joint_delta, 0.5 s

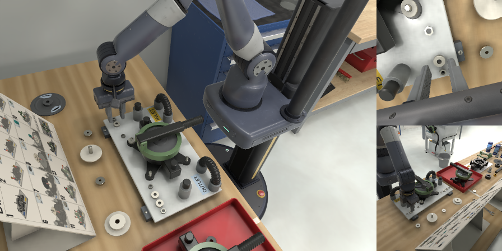R joints 11 42 89 1 49 79, 509 -85 42, 0 1 -100, 100 0 0, 30. Torso joints 543. Base. Camera 709 546 740, -42 -53 -74, -86 50 13

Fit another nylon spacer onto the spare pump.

R500510502498487500500 B500500500
